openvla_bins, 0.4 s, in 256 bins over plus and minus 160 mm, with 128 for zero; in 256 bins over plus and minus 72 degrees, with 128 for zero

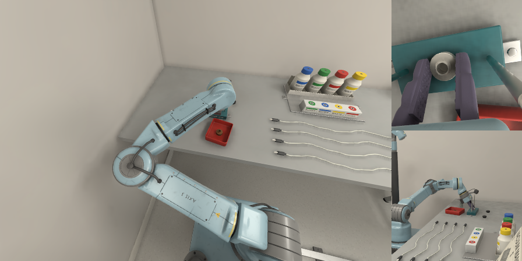R 101 -102 647, 11 8 99, 98 16 -12, 27. Camera 489, 0 -61 -79

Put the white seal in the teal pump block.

128 130 133 128 128 128 1
